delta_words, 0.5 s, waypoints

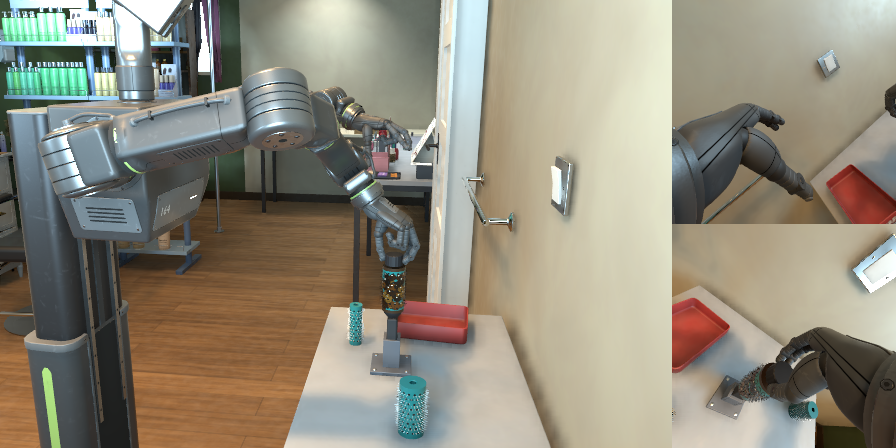R 114 342 1064, 0 100 0, 97 0 -24, 29, tips 12 18 105, 20 58 105, 6 61 106, -8 34 55, -18 32 50. L 119 184 1331, 33 88 -33, -84 43 31, 81, tips 13 11 103, 20 -89 104, 5 -89 105, -8 -34 56, -18 -33 50. Base. Camera 573, 0 25 97, 100 -1 0

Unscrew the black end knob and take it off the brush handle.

R left 2 near 3 ccw 60 tipleft 1 close 20t502522493i499491498m499488496r500500497l501500498 L up 1 near 3 tipaway 0t500500500m500500500r500500500l500500500 B500500500
